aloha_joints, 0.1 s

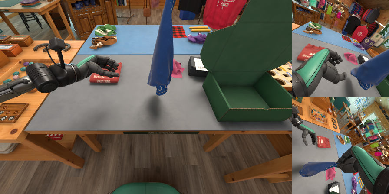R joints 133 36 -93 88 105 -71 4, 533 -65 448, 17 -11 -98, 67 75 3, 0, tips 14 43 124, 19 52 126, 4 49 125, -13 47 122, -28 49 109. L joints 52 72 -57 122 54 -21 94, 519 119 209, 17 -87 -47, -98 -19 -1, 40, tips 15 -20 124, 21 -75 125, 4 -75 125, -12 -75 122, -27 -77 110. Torso joints 252. Base. Head 0 43. Camera 132 0 501, 65 0 -76, 0 -100 0
[0.911, 1.260, -0.992, 2.131, 0.941, -0.375, 1.639, 0.42, 0.015, -0.020, 0.124, 0.021, -0.075, 0.125, 0.004, -0.075, 0.125, -0.012, -0.075, 0.122, -0.027, -0.077, 0.110, 2.315, 0.634, -1.618, 1.535, 1.826, -1.245, 0.070, 0.00, 0.014, 0.043, 0.124, 0.019, 0.052, 0.126, 0.004, 0.049, 0.125, -0.013, 0.047, 0.122, -0.028, 0.049, 0.109, 0.252, 0.000, 0.000, 0.000, -0.001, 0.749]

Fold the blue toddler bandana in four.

[1.047, 1.248, -1.098, 2.042, 1.313, -0.351, 1.275, 0.41, 0.015, -0.019, 0.124, 0.021, -0.075, 0.125, 0.004, -0.075, 0.125, -0.012, -0.075, 0.122, -0.027, -0.077, 0.110, 2.265, 0.633, -1.564, 1.501, 1.885, -1.243, -0.123, 0.00, 0.017, 0.063, 0.116, 0.019, 0.038, 0.120, 0.005, 0.044, 0.122, -0.013, 0.047, 0.122, -0.028, 0.049, 0.109, 0.251, 0.000, 0.000, 0.000, -0.002, 0.749]
